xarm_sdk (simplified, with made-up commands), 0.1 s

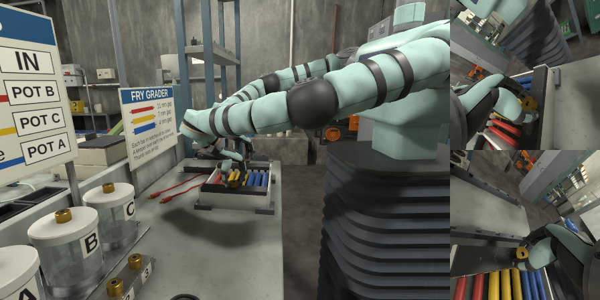R 446 -125 959, 0 0 -100, -76 -65 0, 25, tips 13 20 105, 18 57 105, 3 57 105. L 476 80 957, 0 0 -100, 83 56 0, 28, tips 12 -16 104, 17 -58 105, 3 -57 105. Base. Camera 460 731 1229, 6 -96 -26, -100 -5 -4
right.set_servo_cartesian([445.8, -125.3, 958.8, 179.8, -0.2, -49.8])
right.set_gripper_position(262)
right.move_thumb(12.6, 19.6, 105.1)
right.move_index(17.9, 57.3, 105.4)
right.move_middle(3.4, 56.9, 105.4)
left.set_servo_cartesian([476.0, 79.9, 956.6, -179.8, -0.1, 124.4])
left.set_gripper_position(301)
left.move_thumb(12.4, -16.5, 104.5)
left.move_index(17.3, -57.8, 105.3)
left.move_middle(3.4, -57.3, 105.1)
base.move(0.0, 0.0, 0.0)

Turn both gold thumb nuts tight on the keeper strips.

right.set_servo_cartesian([445.8, -125.5, 958.7, 179.8, -0.2, -52.8])
right.set_gripper_position(98)
right.move_thumb(12.6, 20.4, 104.8)
right.move_index(17.9, 52.2, 105.4)
right.move_middle(3.5, 53.8, 105.5)
left.set_servo_cartesian([475.8, 79.1, 957.1, -179.8, -0.1, 121.3])
left.set_gripper_position(249)
left.move_thumb(12.4, -16.6, 104.4)
left.move_index(17.3, -52.8, 105.3)
left.move_middle(3.4, -52.3, 105.1)
base.move(0.0, -0.1, 0.0)
